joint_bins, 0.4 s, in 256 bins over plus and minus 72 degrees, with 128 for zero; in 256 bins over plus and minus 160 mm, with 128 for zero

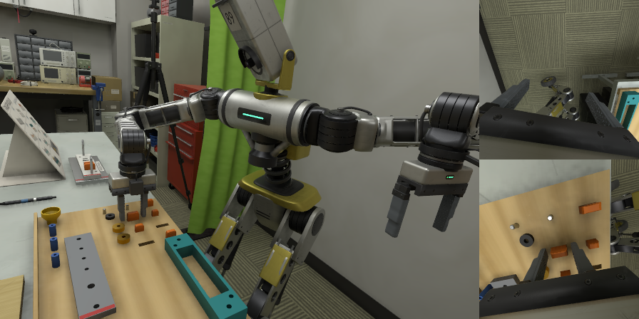R joints 64 46 -75 115 -108 93 -9, 385 -168 34, 0 0 -100, -97 25 0, 46. L joints 81 128 -64 133 -73 99 -113, 169 450 206, 0 0 -100, 86 -51 0, 110. Torso joints 312. Base. Camera 743 481 441, -74 -60 -30, -65 75 11

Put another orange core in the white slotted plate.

128 128 128 128 128 128 128 41 128 128 128 128 128 128 128 255 128 128 128 128
